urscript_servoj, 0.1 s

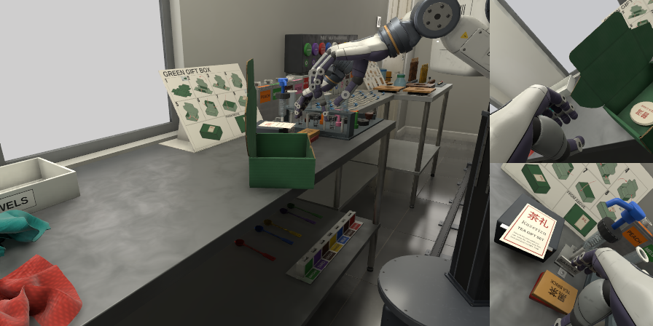R joints 56 38 -78 118 26 -105 104, 493 -158 92, 0 0 -100, 83 -55 0, 96, tips 15 -10 123, 21 103 125, 4 104 126, -12 104 122, -28 101 104. L joints 11 49 10 115 62 -65 -4, 552 361 243, 35 -13 -93, -87 31 -37, 28, tips 15 -25 124, 21 -67 126, 4 -68 125, -12 -68 121, -28 -70 109. Torso joints 728. Base. Camera 714 1078 348, 2 -94 -33, -100 -1 -2
servoj([0.9797, 0.6673, -1.3632, 2.0649, 0.4584, -1.8262, 1.8150]) # right
rq_move(0) # right
set_thumb([0.015, -0.010, 0.123]) # right
set_index([0.021, 0.103, 0.125]) # right
set_middle([0.004, 0.104, 0.126]) # right
set_ring([-0.012, 0.104, 0.122]) # right
set_little([-0.028, 0.101, 0.104]) # right
servoj([0.1877, 0.8536, 0.1810, 2.0041, 1.0750, -1.1384, -0.0780]) # left
rq_move(182) # left
set_thumb([0.015, -0.025, 0.124]) # left
set_index([0.021, -0.067, 0.126]) # left
set_middle([0.004, -0.068, 0.125]) # left
set_ring([-0.012, -0.068, 0.121]) # left
set_little([-0.028, -0.070, 0.109]) # left
set_torso([0.728])
set_base([0.000, 0.000, 0.0000])

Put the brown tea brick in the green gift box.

servoj([0.9584, 0.6739, -1.3743, 2.0232, 0.4320, -1.7736, 1.8049]) # right
rq_move(45) # right
set_thumb([0.015, -0.002, 0.124]) # right
set_index([0.021, 0.093, 0.125]) # right
set_middle([0.004, 0.092, 0.126]) # right
set_ring([-0.012, 0.092, 0.122]) # right
set_little([-0.028, 0.093, 0.108]) # right
rq_move(181) # left
set_thumb([0.014, -0.025, 0.124]) # left
set_middle([0.003, -0.067, 0.125]) # left
set_ring([-0.012, -0.067, 0.121]) # left
set_little([-0.028, -0.071, 0.109]) # left
set_base([0.000, 0.000, 0.0004])
